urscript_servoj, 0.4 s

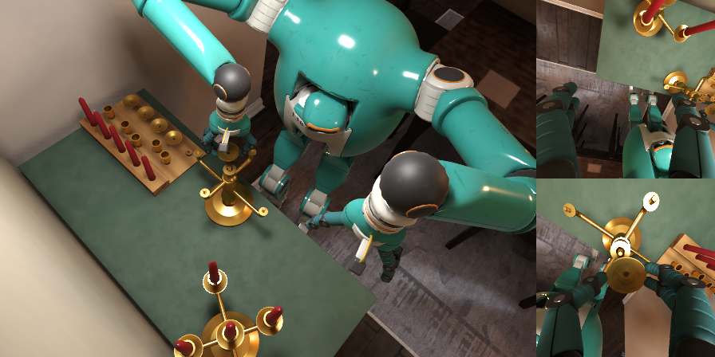R joints 128 66 -99 128 -71 72 -34, 355 -133 265, 2 -2 -100, 44 -90 3, 50, tips 0 -34 145, 12 33 147, -12 33 146. L joints 113 62 -59 84 -74 115 -37, 489 208 442, 0 0 -100, 0 -100 0, 126, tips 0 75 145, 12 -74 147, -12 -74 147. Torso joints 458. Base. Camera 746 138 1014, -44 -17 -88, -52 85 10
servoj([2.2303, 1.1534, -1.7319, 2.2390, -1.2425, 1.2548, -0.5998]) # right
rq_move(155) # right
set_thumb([0.000, -0.034, 0.145]) # right
set_index([0.012, 0.033, 0.147]) # right
set_middle([-0.012, 0.033, 0.146]) # right
servoj([1.9774, 1.0895, -1.0378, 1.4656, -1.2845, 2.0039, -0.6491]) # left
rq_move(0) # left
set_thumb([0.000, 0.075, 0.145]) # left
set_index([0.012, -0.074, 0.147]) # left
set_middle([-0.012, -0.074, 0.147]) # left
set_torso([0.458])
set_base([0.000, 0.000, 0.0000])

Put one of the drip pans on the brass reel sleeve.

servoj([2.2230, 1.1233, -1.7315, 2.2120, -1.2551, 1.2516, -0.5947]) # right
rq_move(185) # right
set_thumb([0.000, -0.029, 0.145]) # right
set_index([0.012, 0.031, 0.146]) # right
set_middle([-0.012, 0.030, 0.146]) # right
set_base([0.000, 0.000, 0.0003])
